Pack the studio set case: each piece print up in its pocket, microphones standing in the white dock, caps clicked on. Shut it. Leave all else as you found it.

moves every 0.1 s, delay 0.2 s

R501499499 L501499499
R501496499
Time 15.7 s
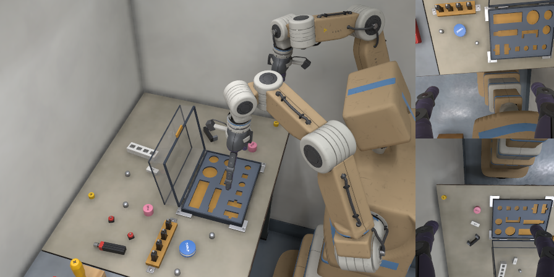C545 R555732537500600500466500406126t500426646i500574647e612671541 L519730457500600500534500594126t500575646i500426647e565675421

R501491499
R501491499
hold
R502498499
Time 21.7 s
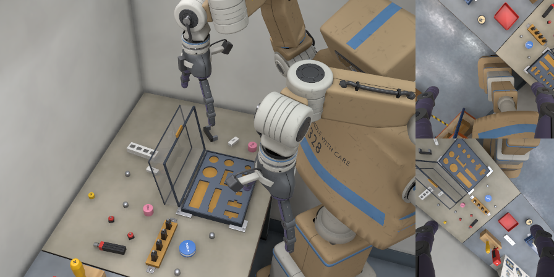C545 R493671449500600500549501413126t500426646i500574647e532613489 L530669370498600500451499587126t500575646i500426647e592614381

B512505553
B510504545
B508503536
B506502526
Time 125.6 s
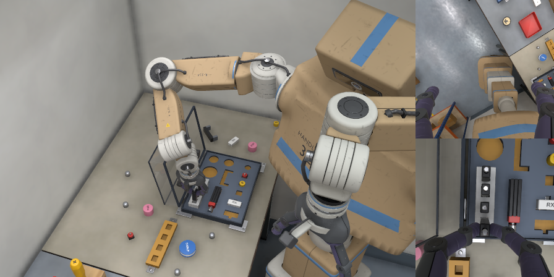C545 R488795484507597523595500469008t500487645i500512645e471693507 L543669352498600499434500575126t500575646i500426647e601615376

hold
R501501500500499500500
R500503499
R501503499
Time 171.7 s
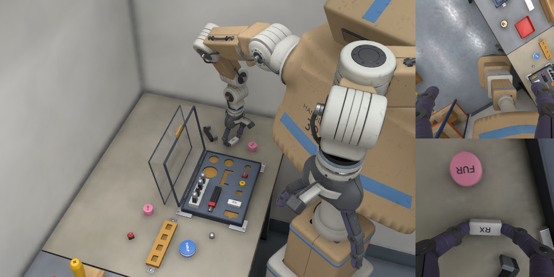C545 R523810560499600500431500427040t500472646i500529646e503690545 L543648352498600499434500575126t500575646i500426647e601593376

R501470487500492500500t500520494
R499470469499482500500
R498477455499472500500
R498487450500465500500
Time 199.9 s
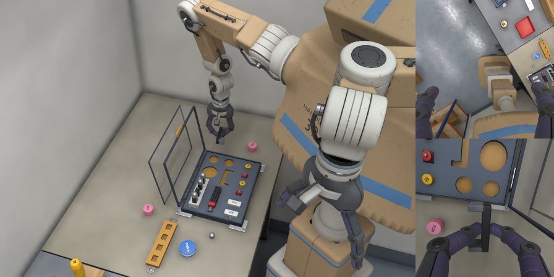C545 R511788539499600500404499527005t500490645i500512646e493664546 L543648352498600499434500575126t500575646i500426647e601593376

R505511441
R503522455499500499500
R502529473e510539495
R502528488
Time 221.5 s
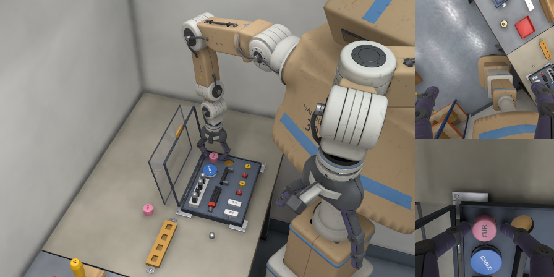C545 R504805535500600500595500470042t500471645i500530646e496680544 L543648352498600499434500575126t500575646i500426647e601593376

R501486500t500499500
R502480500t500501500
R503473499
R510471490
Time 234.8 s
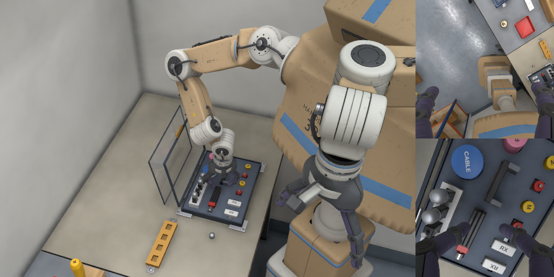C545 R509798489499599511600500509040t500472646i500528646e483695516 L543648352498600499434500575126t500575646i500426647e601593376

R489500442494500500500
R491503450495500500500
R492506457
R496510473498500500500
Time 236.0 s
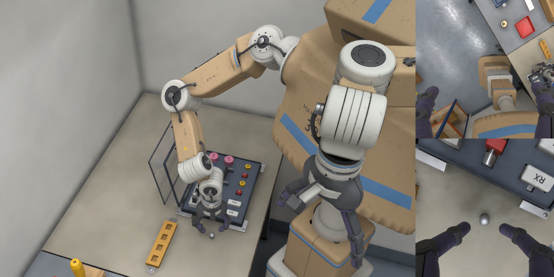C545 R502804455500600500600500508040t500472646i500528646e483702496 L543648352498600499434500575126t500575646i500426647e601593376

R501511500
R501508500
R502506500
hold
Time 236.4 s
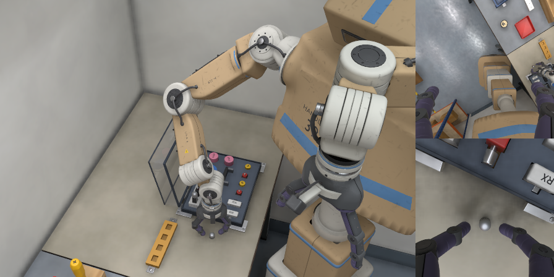C545 R502809455500600500600500508040t500472646i500528646e484704495 L543648352498600499434500575126t500575646i500426647e601593376

hold
hold
Rt500505500i500495500
hold
Rt500505500
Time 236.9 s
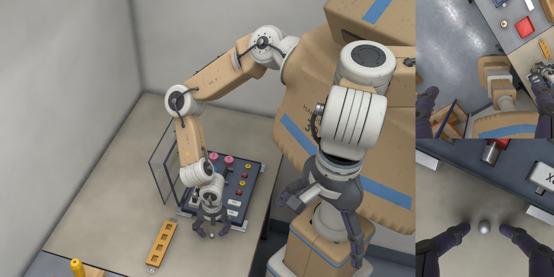C545 R502810455500600500600500508040t500472646i500528646e485705495 L543648352498600499434500575126t500575646i500426647e601593376

Rt500505500i500495500
Rt500505500i500495500
Rt500505500
Rt500505500i500495500
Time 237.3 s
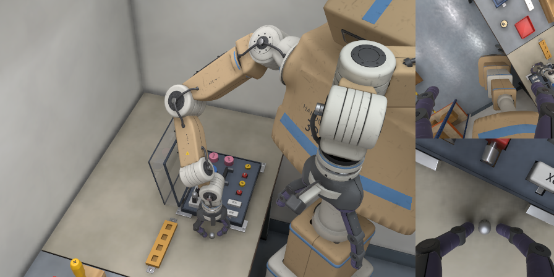C545 R502810455500600500600500508027t500479646i500522646e485705495 L543648352498600499434500575126t500575646i500426647e601593376

Rt500505500i500496500
Rt500505500i500496500
Rt500505500i500495500
Rt500503499i500495499
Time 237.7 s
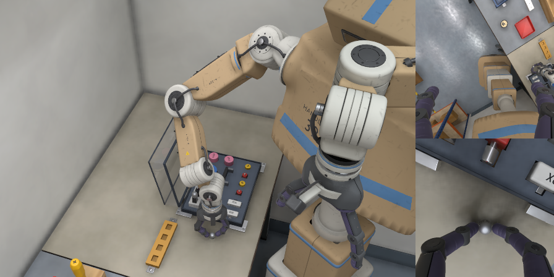C545 R502810455500600500600500508016t500485646i500517647e485705495 L543648352498600499434500575126t500575646i500426647e601593376

Rt500506497i500490496
Rt500509495i500485493
Ri500486494
R501492500t500510496i500485494
R501481500i500486495
R500467503
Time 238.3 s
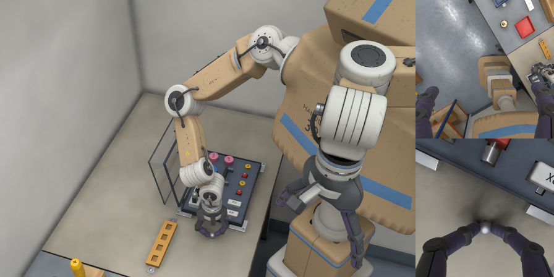C545 R502809455500600500600500508013t500486645i500515646e484704495 L543648352498600499434500575126t500575646i500426647e601593376

R499455509e484477511
R494454521
R489462538
R485476551501501500500
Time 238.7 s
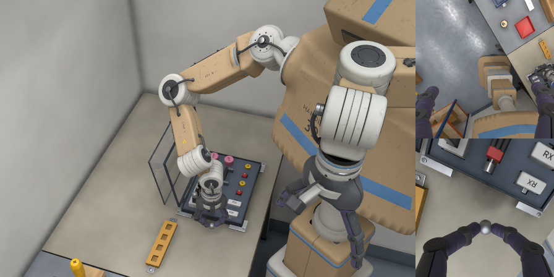C545 R500793459499600499600501508013t500486646i500516646e479696501 L543648352498600499434500575126t500575646i500426647e601593376

R484488557
R484496556
R486500548
R490502536
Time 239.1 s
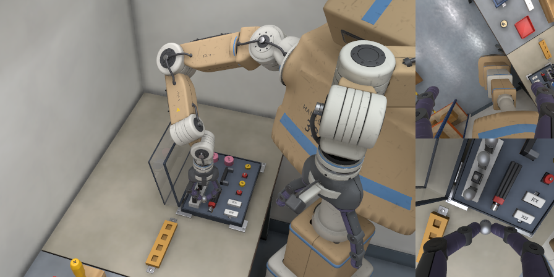C545 R494788480499600500600501507013t500486646i500516646e480684522 L543648352498600499434500575126t500575646i500426647e601593376

R493504525
R496504514
hold
hold
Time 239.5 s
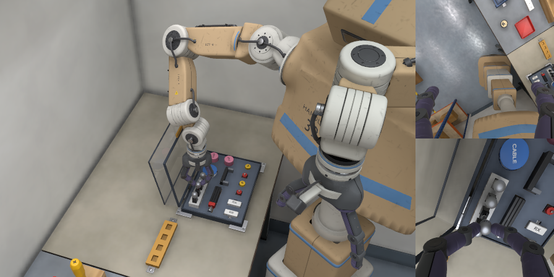C545 R490789492499600500600501507013t500486646i500516646e483680530 L543648352498600499434500575126t500575646i500426647e601593376

hold
hold
hold
R502499499
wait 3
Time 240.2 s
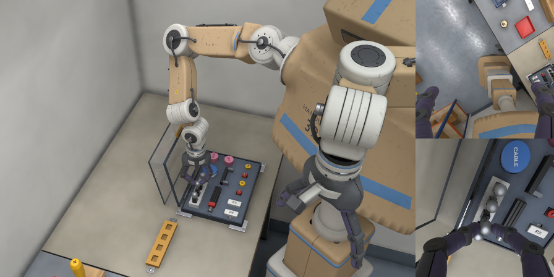C545 R490790492499600500600501507013t500486646i500516646e483680530 L543648352498600499434500575126t500575646i500426647e601593376

R502503500
R501508500
R501508500
R501505500
R502503500
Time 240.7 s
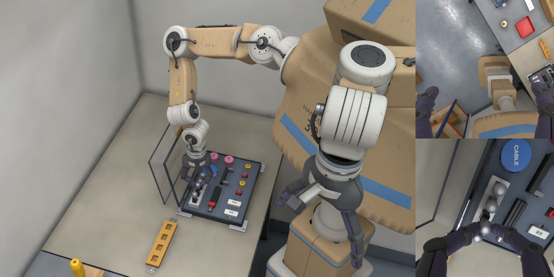C545 R490792492499600500600501507013t500486646i500516646e483681529 L543648352498600499434500575126t500575646i500426647e601593376

R502502500
hold
R501499500
hold
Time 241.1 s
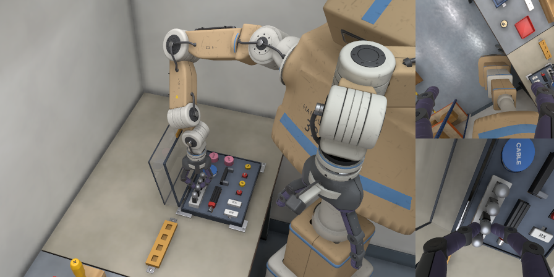C545 R490794492499600500600501507012t500486646i500516646e483682529 L543648352498600499434500575126t500575646i500426647e601593376

hold
R502500500t500516493i500476489
R502501500t500523488i500465480
R502502500t500524487i500464479
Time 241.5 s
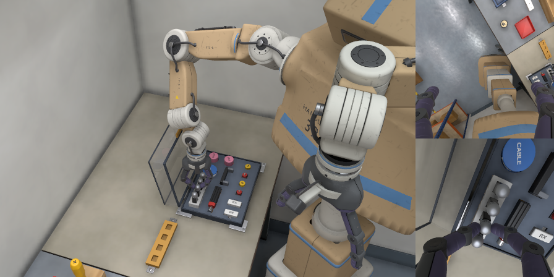C545 R490794492499600500600501507012t500487645i500515646e483682529 L543648352498600499434500575126t500575646i500426647e601593376

R501502500
R501503500
R501505500
R502506500
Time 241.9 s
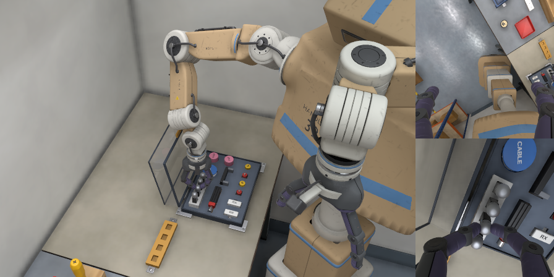C545 R490795492499600500600501507011t500487645i500515646e483683528 L544648352498600499434500575126t500575646i500426647e601593376

R502508500
hold
hold
hold
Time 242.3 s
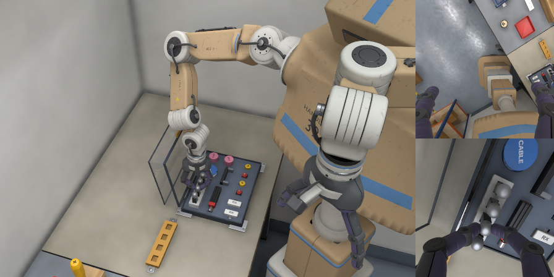C545 R490796492499600500600501507011t500487645i500515645e483683528 L544648352498600499434500575126t500575646i500426647e601594376

R502503500t500512495i500481492
R502501500t500500501i500499500
R502501500t500498500i500502500
R502500500t500496500i500503500
R502496500t500489500i500510500
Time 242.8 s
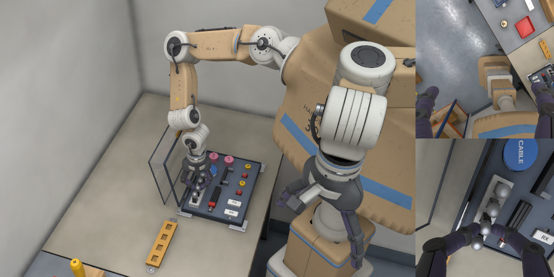C545 R490796492499600500600501507015t500485645i500517646e483683528 L543648352498600499434500575126t500575646i500426647e601594376

R502491500t500474500i500524500
R502486499
R502483500t500486500i500514500
R505478506500499500500
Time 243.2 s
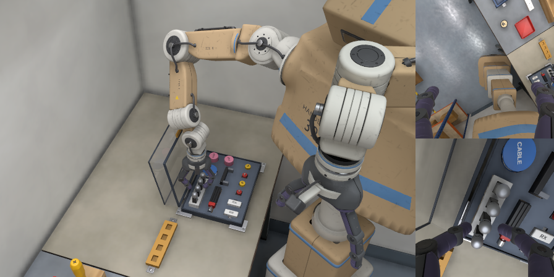C545 R490793492499600500600501507055t500463646i500535646e483682529 L543648352498600499434500575126t500575646i500426647e601593376

R508473513499496500500
R509463520497486499500
R508455524494476498500
R503449524492468497500
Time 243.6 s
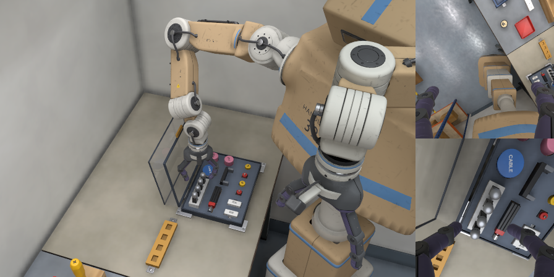C545 R492782496500600498599501516063t500460646i500540646e486672537 L543648352498600499434500575126t500575646i500426647e601593376

R498447522491463496500
R493448520492462494500
R489449519493462493500e526470517
R483450519493462492500
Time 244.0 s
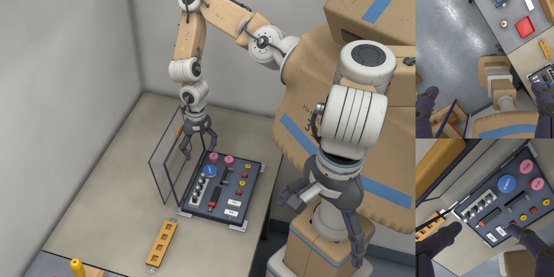C545 R492762505508599489580500560064t500460646i500540646e497652549 L544648352498600499434500575126t500575646i500426647e601593376

R477456519494464492500
R469470519496469492500
R464486515498476494500
R474506508499487496500
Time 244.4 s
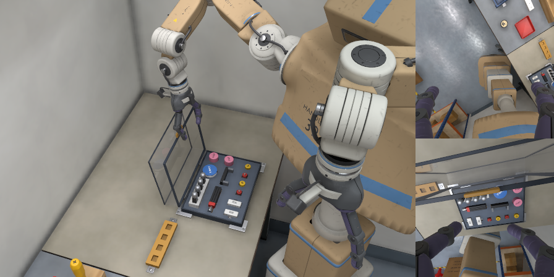C545 R482744513523597489541500591064t500460646i500540646e500647551 L544648352498600499434500575126t500575646i500426647e601593376

R488518503
R499520501
R503514500
R504507500
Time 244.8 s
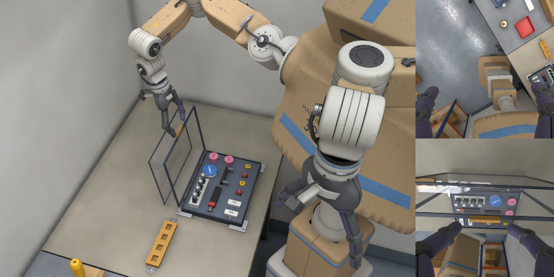C545 R475750516529595491531500595064t500460646i500540646e494654546 L543648352498600499434500575126t500575646i500426647e601593376

hold
hold
hold
hold
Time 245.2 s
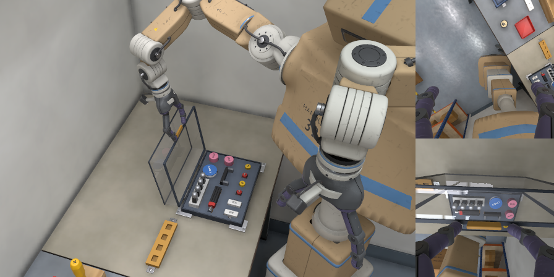C545 R475752516528596491531500595064t500460646i500540646e493654546 L543648352498600499434500575126t500575646i500426647e601593376

R501499499t500506500i500494500
Rt500512500i500488500
Rt500512500
Rt500503500i500497500
R506498499t500506499i500490498
